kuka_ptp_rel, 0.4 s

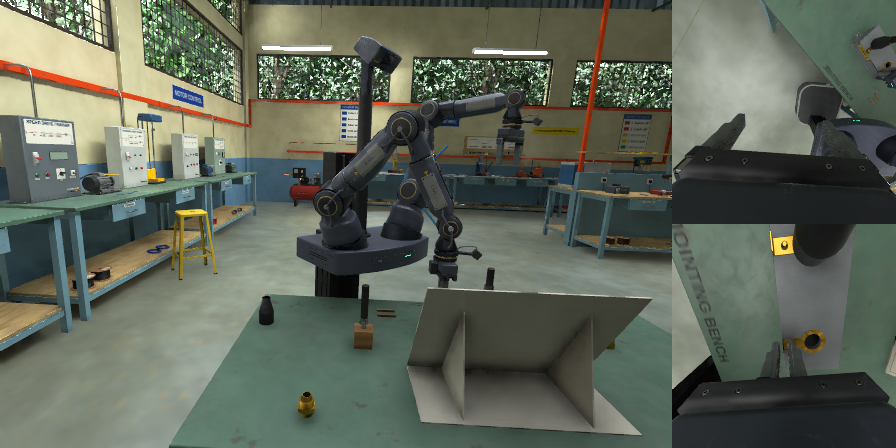R joints -33 56 -11 107 -19 28 -7, 400 -26 91, -1 0 -100, 77 -64 -1, 11. L joints 15 -6 -3 81 -20 98 -21, 313 422 500, 0 0 -100, 0 -100 0, 110. Torso joints 590. Base. Camera 1034 -913 515, -79 59 -19, 59 80 3

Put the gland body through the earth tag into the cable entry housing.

R: PTP_REL {A1 -0.22, A2 -1.14, A3 0.14, A4 0.21, A5 0.11, A6 0.96, A7 -0.09}
R: GRIP(11.5)
L: PTP_REL {A1 0.00, A2 -0.06, A3 0.00, A4 0.07, A5 0.00, A6 -0.02, A7 0.00}
